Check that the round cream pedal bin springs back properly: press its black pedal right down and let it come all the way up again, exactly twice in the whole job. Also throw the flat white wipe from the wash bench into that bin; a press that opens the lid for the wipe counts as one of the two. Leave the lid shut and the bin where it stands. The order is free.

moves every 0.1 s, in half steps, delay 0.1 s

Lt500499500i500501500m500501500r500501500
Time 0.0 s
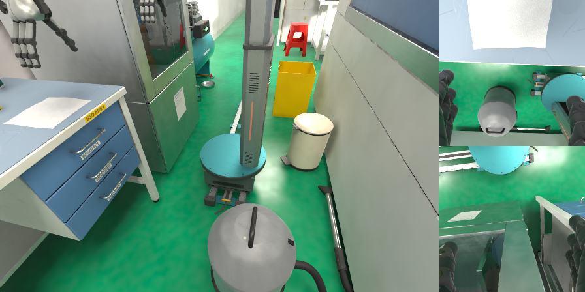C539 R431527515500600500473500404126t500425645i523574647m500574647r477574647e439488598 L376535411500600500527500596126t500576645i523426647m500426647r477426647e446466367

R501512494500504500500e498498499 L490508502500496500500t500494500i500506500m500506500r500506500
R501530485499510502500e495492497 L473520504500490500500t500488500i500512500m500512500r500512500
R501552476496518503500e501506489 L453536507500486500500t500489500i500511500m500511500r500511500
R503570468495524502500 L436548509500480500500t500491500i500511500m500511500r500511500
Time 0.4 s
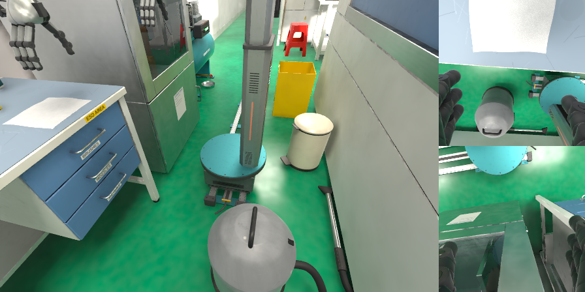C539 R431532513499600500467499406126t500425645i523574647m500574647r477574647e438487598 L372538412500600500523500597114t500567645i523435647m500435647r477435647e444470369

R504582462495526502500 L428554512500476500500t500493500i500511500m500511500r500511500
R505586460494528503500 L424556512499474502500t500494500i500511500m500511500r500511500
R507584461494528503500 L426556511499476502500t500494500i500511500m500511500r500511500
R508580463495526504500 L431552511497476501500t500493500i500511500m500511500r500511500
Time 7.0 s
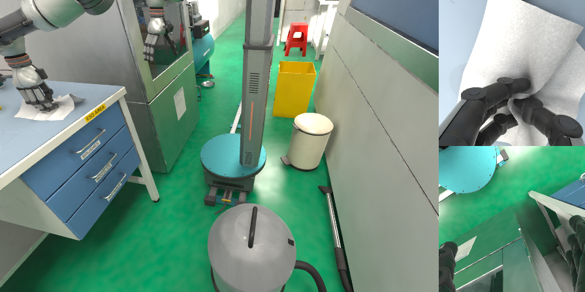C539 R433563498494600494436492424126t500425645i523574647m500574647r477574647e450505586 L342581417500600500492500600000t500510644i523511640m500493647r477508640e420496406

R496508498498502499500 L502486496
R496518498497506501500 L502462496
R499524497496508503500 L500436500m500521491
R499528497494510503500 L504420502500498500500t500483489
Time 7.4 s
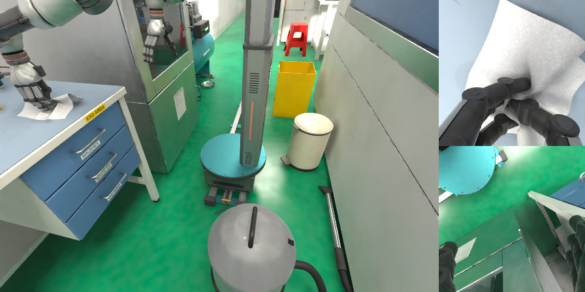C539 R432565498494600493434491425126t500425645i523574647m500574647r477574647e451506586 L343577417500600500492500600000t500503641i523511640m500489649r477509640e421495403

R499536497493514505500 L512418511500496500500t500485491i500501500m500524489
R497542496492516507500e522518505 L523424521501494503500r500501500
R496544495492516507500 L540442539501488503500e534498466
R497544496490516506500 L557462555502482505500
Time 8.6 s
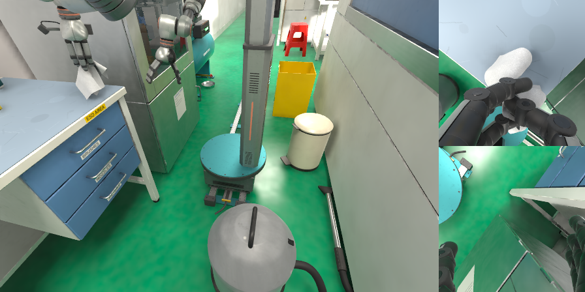C539 R430593495477595481415471456126t500425645i523574647m500574647r477574647e469520585 L375555448487599498458496590000t500500640i523513640m500488650r477510640e440498389

R497542496490516506500 L573502572501478507500
R497540496492514507500 L571500571501478507500
R497534496492512507500 L570500569502480505500e502528530
R497526496493510505500 L566500564502482505500e482510525
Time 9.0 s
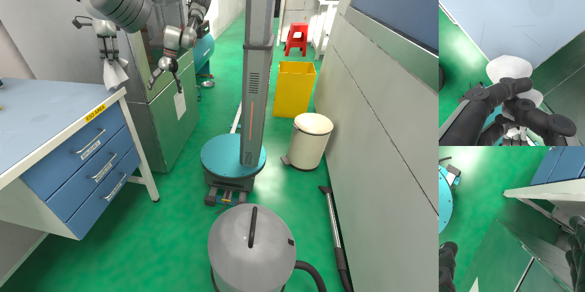C539 R429602494470593478412464469126t500425645i523574647m500574647r477574647e475523582 L392555464481598496443493582000t500500640i523513640m500488650r477510640e445506395

R498520499496508503500 L549500548500484504500e476502519
R500514500499506502500 L532500533501488503500e478500516
R498506499 L516502517e487498507
hold
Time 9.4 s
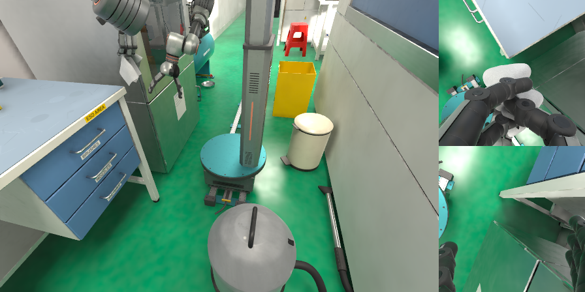C539 R429607493467591477411461476126t500425645i523574647m500574647r477574647e479525580 L403555475477597494434489574000t500500640i523513640m500488650r477510640e441507399

L501500498
hold
hold
R500502500
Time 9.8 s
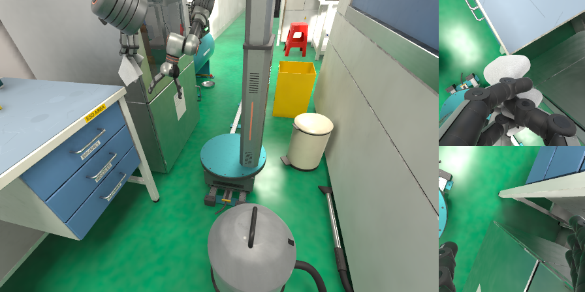C539 R429607493466591477411461476126t500425645i523574647m500574647r477574647e479525580 L404555476478597494434489574000t500500640i523513640m500488650r477510640e440507399

hold
hold
hold
hold
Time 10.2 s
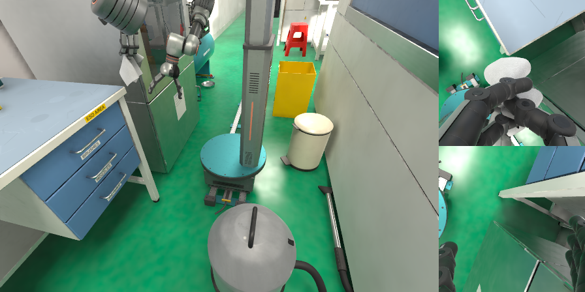C539 R429607493466591477411461476126t500425645i523574647m500574647r477574647e479525580 L404555476478597494434490574000t500500640i523513640m500488650r477510640e440507399

hold
hold
hold
hold
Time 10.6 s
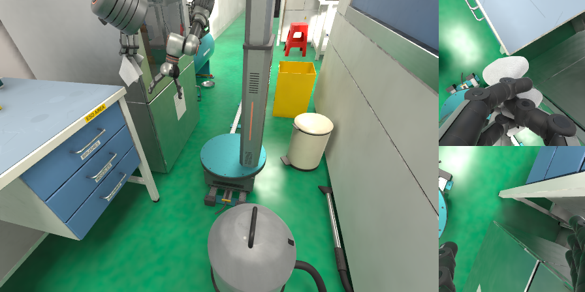C539 R429607493466591477411461476126t500425645i523574647m500574647r477574647e479525580 L404555476478597494434490574000t500500640i523513640m500488650r477510640e440507399

hold
hold
hold
hold
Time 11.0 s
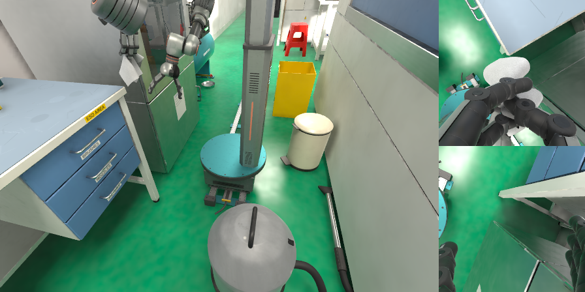C539 R429607493466591477411461476126t500425645i523574647m500574647r477574647e479525580 L404555476478597494434490574000t500500640i523513640m500488650r477510640e440507399

hold
hold
hold
hold
hold
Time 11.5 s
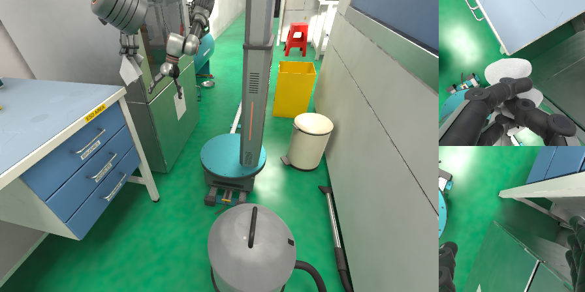C539 R429607493466591477411461476126t500425645i523574647m500574647r477574647e479525580 L404555476478597494434490574000t500500640i523513640m500488650r477510640e440507399

hold
hold
B500500501
B500500505
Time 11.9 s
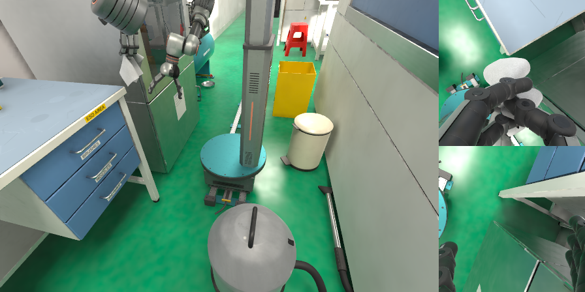C539 R429607493466591477411461476126t500425645i523574647m500574647r477574647e479525580 L404555476478597494434490574000t500500640i523513640m500488650r477510640e440507399

B500500510
B500500516
B500500522
B500501527
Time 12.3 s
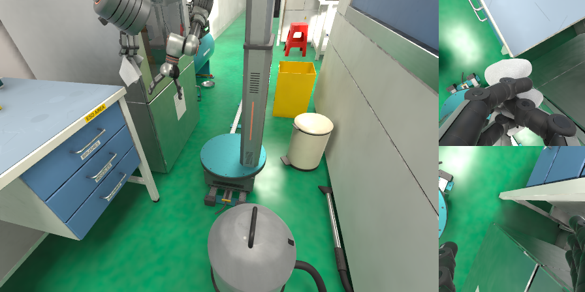C539 R429607491467591476412461473126t500425645i523574647m500574647r477574647e477525579 L405555473478597493432490572000t500500640i523513640m500488650r477510640e444507397

B500501532
B500501537
B500500542
B500501546
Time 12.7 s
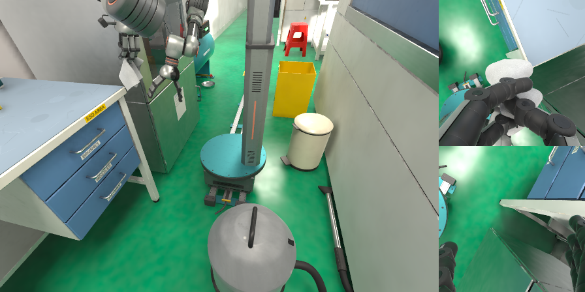C539 R431607482469591473415461465126t500425645i523574647m500574647r477574647e470525575 L409555462479597491425490565000t500500640i523513640m500488650r477510640e455507391

B500501551
Lr500501500 B500501555
B500501559
R500498500498500499500 B501501563
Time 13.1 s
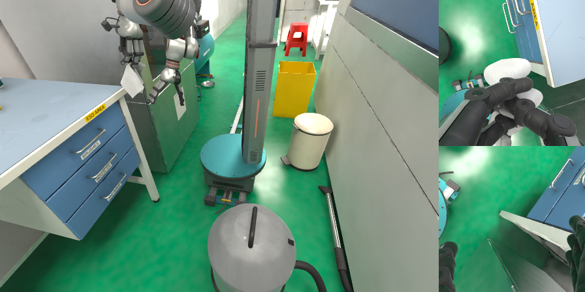C539 R436607469474591469421461452126t500425645i523574647m500574647r477574647e460525567 L417555446480597488416490553000t500499640i523513640m500488650r477510640e473507382

B501501567
B500502570
B500502573
R503500499 B501501575
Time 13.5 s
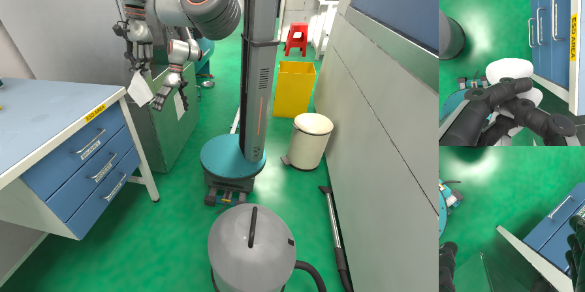C539 R445607454481591463433461437126t500425645i523574647m500574647r477574647e449525554 L431555427483597484407490535000t500499640i523513640m500488650r477510640e500507376

B501501577
L499500502498500499500 B501502580
B502502582
B501502583
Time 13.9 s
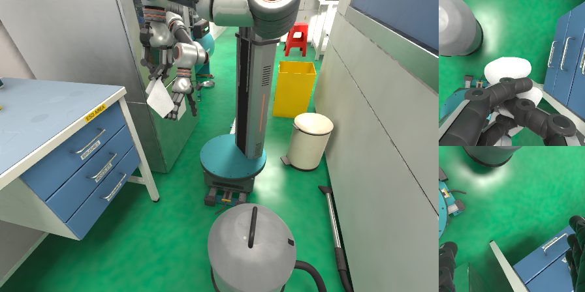C539 R460607438490591460449461423126t500425645i523574647m500574647r477574647e440525537 L453555408488597481401490512000t500499639i523513640m500488650r477510640e531507376

B501502583
Lt500486492 B502501584
B502501585
L497500501 B502501585
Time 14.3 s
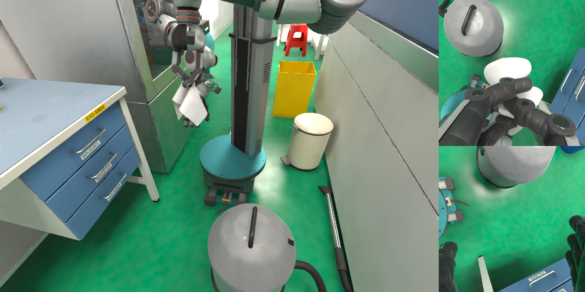C539 R479607425501591459471461413126t500425645i523574647m500574647r477574647e434525516 L480555395493597478402490486000t500499640i523513640m500488650r477510640e563507383

Lm500527488 B502501584
Lt500486491r500501500 B502502583
B502501582
R500500500 B502500580
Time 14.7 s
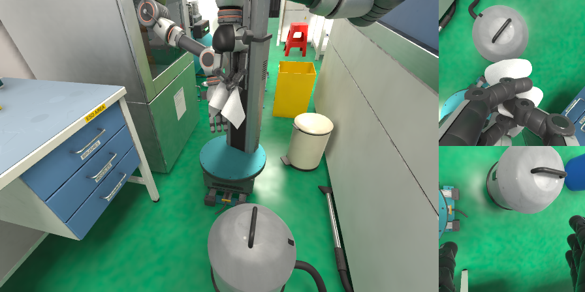C539 R500607418512591461494461408126t500425645i523574647m500574647r477574647e434525494 L509555389499597477408490461000t500499640i523513640m500487651r477511640e593507399

B501501578
B501501576
B502500574
B502500571
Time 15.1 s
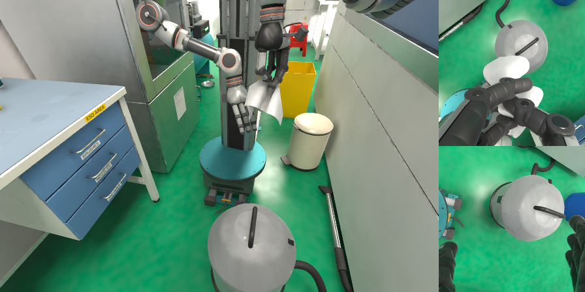C539 R521607417521591465517461409126t500425645i523574647m500574647r477574647e439525474 L537555391505597477421490440000t500498640i523513640m500487651r477511640e615507421

B502500568
B501500564
B501500561
B501500557
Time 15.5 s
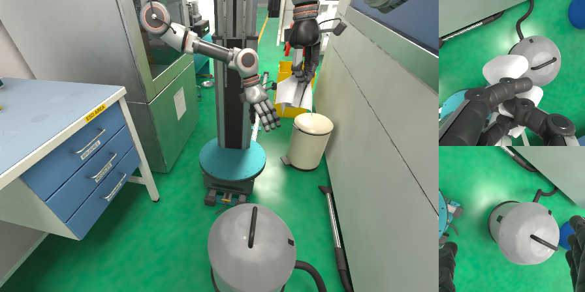C539 R539607420528591470535461415126t500425645i523574647m500574647r477574647e446525458 L560555397509597479435490425000t500498640i523513640m500487651r477511640e630507444

B501500552
B501500548
B501500544
B500499539
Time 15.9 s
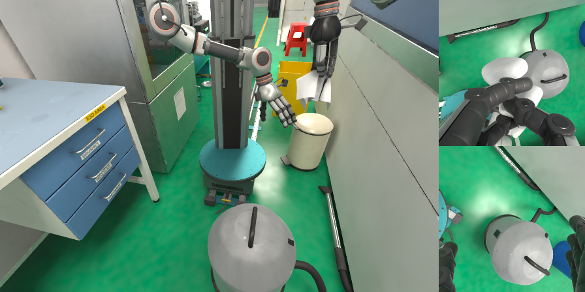C539 R552607425532591475549461422126t500425645i523574647m500574647r477574647e454525447 L576555406513597481448490415000t500498640i523513640m500487651r477511640e638507463

B500500533
B501501528
B501500523
B500499518
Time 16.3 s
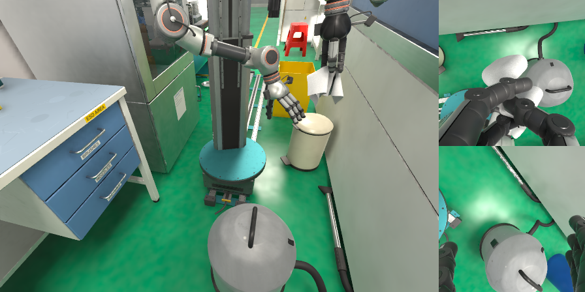C539 R560607430535591478557461428126t500425645i523574647m500574647r477574647e460525441 L586555413515597482458490410000t500498640i523513640m500487651r477511640e642507477

B500499513
B500500507
B500501503
B500500504
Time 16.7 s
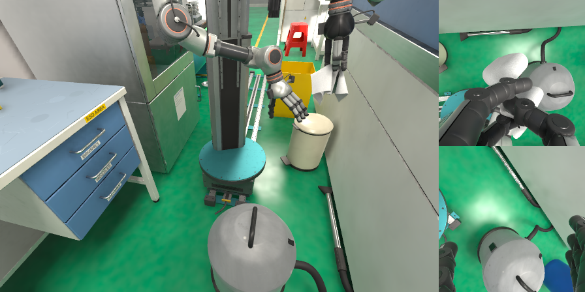C539 R563607431536591480560461430126t500425645i523574647m500574647r477574647e463525439 L589555416516597483461490408000t500498640i523513640m500487651r477511640e643507482

B500499509
B500500515
B500500521
B501500527
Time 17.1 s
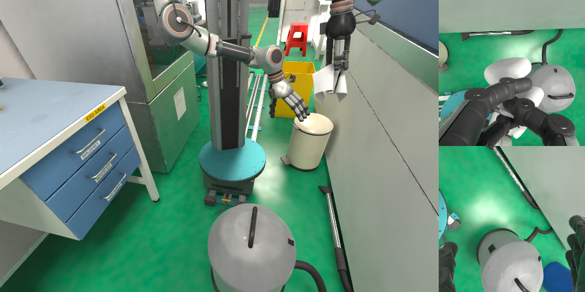C539 R565607433536591481562461432126t500425645i523574647m500574647r477574647e464525438 L592555418516597483464490407000t500498640i523513640m500487651r477511640e643507485

B501500532
B500500537
B500500541
B501499546
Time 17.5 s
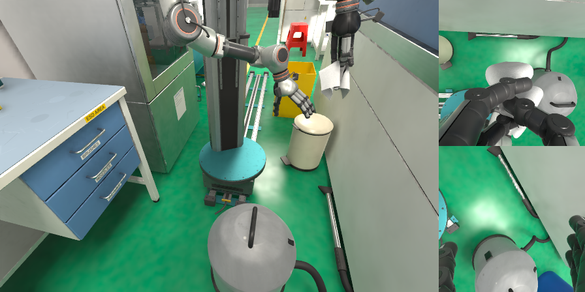C539 R572607438538591484568461438126t500425645i523574647m500574647r477574647e471525433 L600555426517597485473490404000t500498640i523513640m500487651r477511640e644507498

B501499551
B501499556
B501500560
B501500563
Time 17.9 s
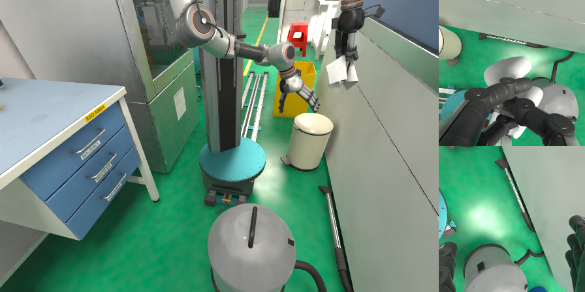C539 R580607447540591490577461449126t500425645i523574647m500574647r477574647e482525427 L610555440520597488488490401000t500498640i523513640m500487651r477511640e643507518

B501499567
B501498570
B501498573
B502499576
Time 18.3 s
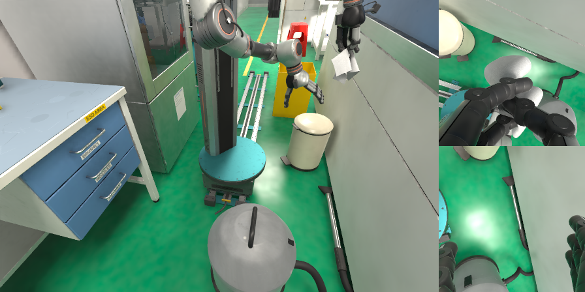C539 R590607462541591499586461466126t500425645i523574647m500574647r477574647e497525422 L621555461522597492509490401000t500498640i523513640m500487651r477511640e637507543

B501499578
B501498580
B501498582
B501498583
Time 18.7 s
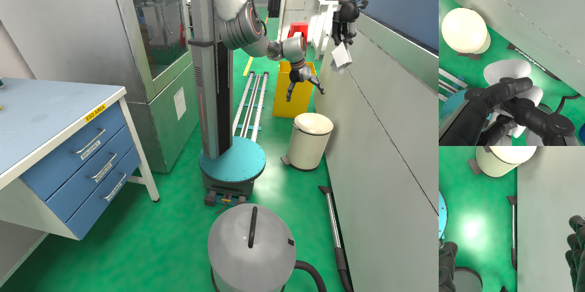C539 R597607480540591509591461487126t500425645i523574647m500574647r477574647e517525420 L627555487523597497532490406000t500498640i523513640m500487651r477511640e623507571

B501498583
B500498584
B500498584
B501498584
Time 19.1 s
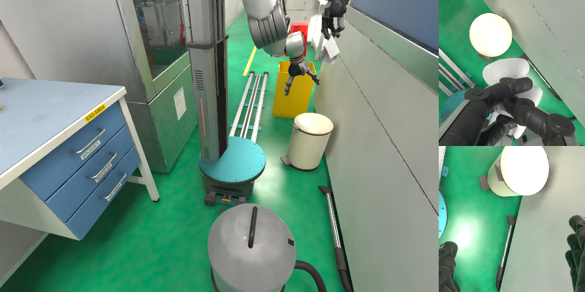C539 R599607502537591519591461511126t500425645i523574647m500574647r477574647e537525423 L626555515523597503555490417000t500498640i523513640m500487651r477511640e600507596

B501498583
B500498582
B500498581
B500498579
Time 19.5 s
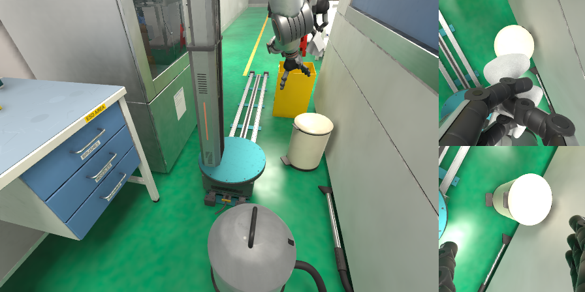C539 R595607523531591527586461534126t500425645i523574647m500574647r477574647e555525431 L618555543521597509574490434000t500498640i523513640m500487651r477511640e573507614

B499498577
B499498575
B500498572
B500499568
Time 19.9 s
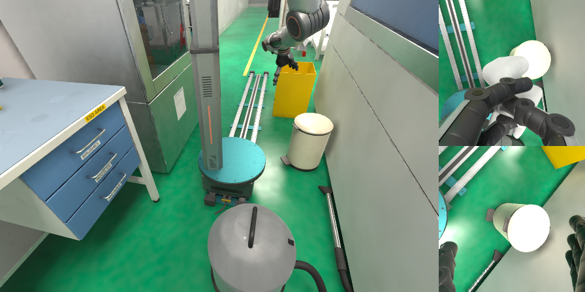C539 R586607541523591534575461554126t500425645i523574647m500574647r477574647e570525442 L604555566518597514588490454000t500498640i523513640m500487651r477511640e543507625

B499499565
B499499561
B500499557
B500499553
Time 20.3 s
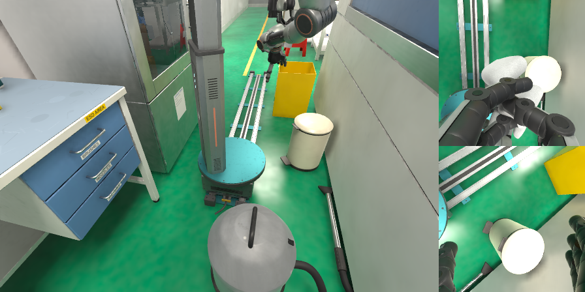C539 R576607555516591538563461568126t500425645i523574647m500574647r477574647e579525454 L588555583515597517596490472000t500498639i523513640m500487651r477511640e516507628

B499499549
B499499544
B500500539
B500500534
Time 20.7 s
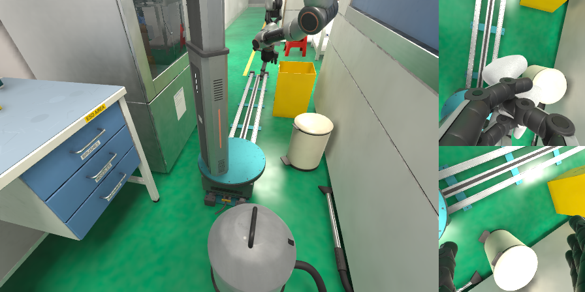C539 R566607563510591540551461576126t500425645i523574647m500574647r477574647e585525465 L574555593512597519599490487000t500498639i523513640m500487651r477511640e496507627

B500500529
B500499523
B500499517
B499500512
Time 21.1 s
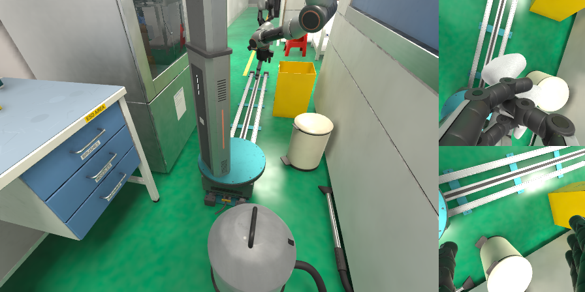C539 R560607568506591541544461581126t500425645i523574647m500574647r477574647e588525471 L565555598511597520599490496000t500498639i523513640m500487651r477511640e484507624

B500500507
hold
hold
hold
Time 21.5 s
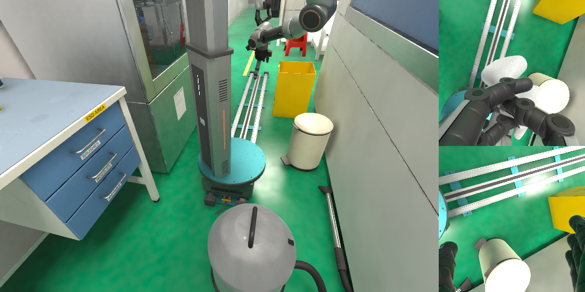C539 R558607569505591541542461582126t500425645i523574647m500574647r477574647e588525473 L562555599510597521599490499000t500498639i523513640m500487651r477511640e481507624

hold
hold
hold
R500506500 L500506500
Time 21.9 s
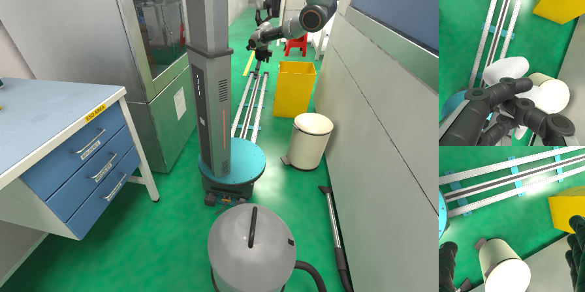C539 R558607569505591541542461582126t500425645i523574647m500574647r477574647e588525473 L562555599510597521599490499000t500498639i523513640m500487651r477511640e481507624

R500514500e500514500 L500514500e500514500
R500524500e503526499 L500524500e502526501
R500532500e503534499 L500530500e502534501
R500538500e500538500 L500538500e500538500
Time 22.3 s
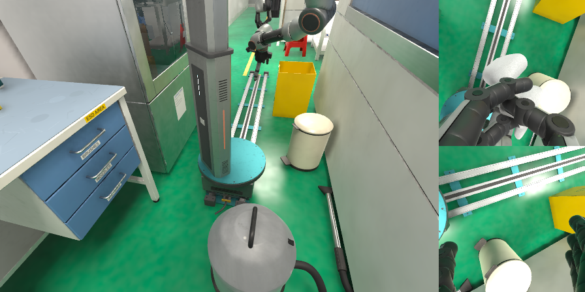C539 R558610569505591541542461582126t500425645i523574647m500574647r477574647e588528473 L562558599510597521599490499000t500498639i523513640m500487651r477511640e481510624

R500544500e497542501 L500546500e498542499
R502552501e495542502 L502552501e499544497
R500546500e497542501 L502546501e501542498
R500542500e498542499 L500542500e500542500
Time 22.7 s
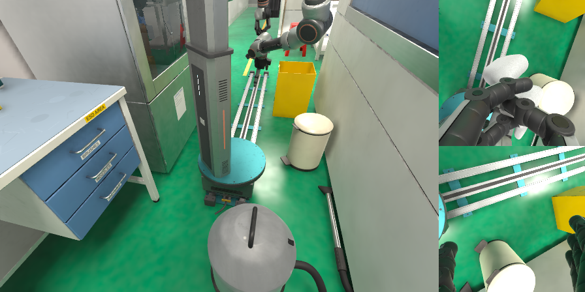C539 R558620569505591541542461582126t500425645i523574647m500574647r477574647e588537473 L562568599510597521600490499000t500498639i523513640m500487651r477511640e481519623

R501542498e500542500 L500540500e500542500
R500542500e500542500 L500540500e500542500
R500540500e500542500 L501540498e500542500
R500542500e500542500 L500542500e500540500
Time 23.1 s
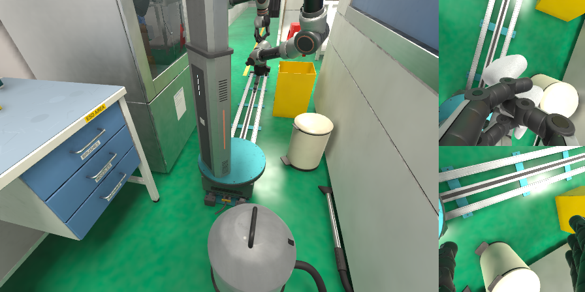C539 R558630569505591541542461582126t500425645i523574647m500574647r477574647e588546473 L562577599510597521599490499000t500498639i523513640m500487651r477511640e481528623

R500540500e500540500 L500540500e500540500
R500538500e503540499 L500538500e500540500
R500540500e500540500 L500540500e500540500
R500540500e500540500 L500540500e500540500
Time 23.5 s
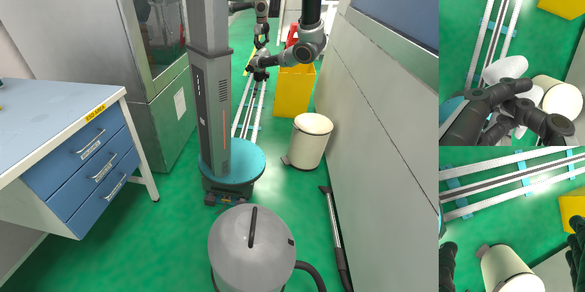C539 R558639569505591541542461582126t500425645i523574647m500574647r477574647e588555473 L562586599510597521599490499000t500498639i523513640m500487651r477511640e481537623

R500540500e500540500 L500542500e500540500
R500540500e500540500 L500540500e500540500
R500542500e500540500 L500540500e500540500
R500538500e501540498 L500538500e502540501
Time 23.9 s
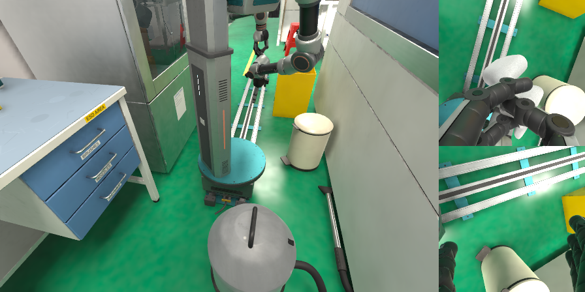C539 R558648569505591541542461582126t500425645i523574647m500574647r477574647e588564473 L562596599510597521599490499000t500498639i523513640m500487651r477511640e481546623

R500538500e501540498 L500538500e502540501
R500540500e500540500 L500540500e500540500
R500540500e500540500 L500540500e500540500
R500540500e500540500 L500540500e500540500
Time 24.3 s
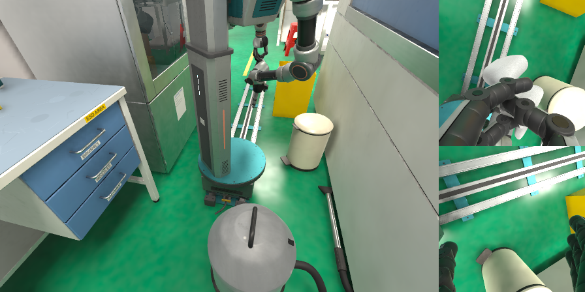C539 R558657569505591541542461582126t500425645i523574647m500574647r477574647e588573473 L562604599510597521599490499000t500498639i523513640m500487651r477511640e481555623

R500542500e500540500 L500540500e500540500
R500540500e500540500 L500540500e500540500
R500538500e501540498 L500538500e500540500
R500540500e501540498 L500540500e500540500
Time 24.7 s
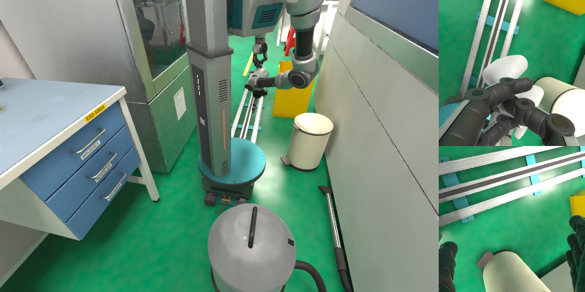C539 R558666569505591541542461582126t500425645i523574647m500574647r477574647e588582473 L562613599510597521599490499000t500498639i523513640m500487651r477511640e481564623

R500538500e503540499 L500538500e500540500
R500530500e505540498 L500530500e502540501
R500522500e505532498 L500522500e504532502
R500514500e503518499 L500514500e502518501
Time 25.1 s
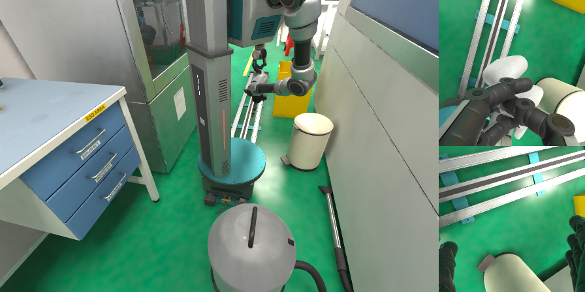C539 R558674569505591541542461582126t500425645i523574647m500574647r477574647e588591473 L562621599510597521599490499000t500498639i523513640m500487651r477511640e481573623

hold
hold
hold
hold
hold
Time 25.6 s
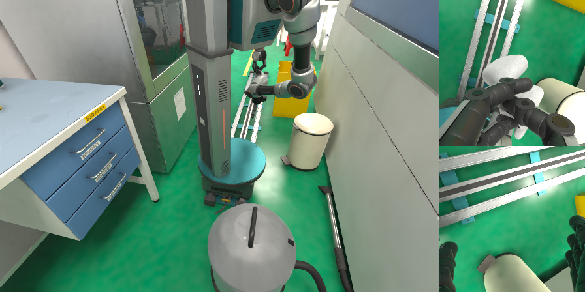C539 R558675569505591541542461582126t500425645i523574647m500574647r477574647e588593473 L562623599510597521599490499000t500498639i523513640m500487651r477511640e481575624

R500504500 L500504500
R500508500e500508500 L500510500e500508500
R500516500e503518499 L500518500e500518500
R500526500e503528499 L500524500e502528501
R500534500e500534500 L500532500e500534500
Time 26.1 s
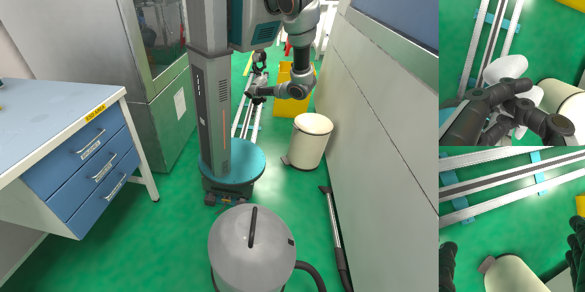C539 R558677569505591541542461582126t500425645i523574647m500574647r477574647e588595473 L562625599510597521599490499000t500498639i523513640m500487651r477511640e481577624

R500540500e498538499 L500540500e500538500
R500548500e496540500 L500548500e498540499
R500550500e495542502 L500550500e498542499
R500546500e497542501 L500546500e498542499
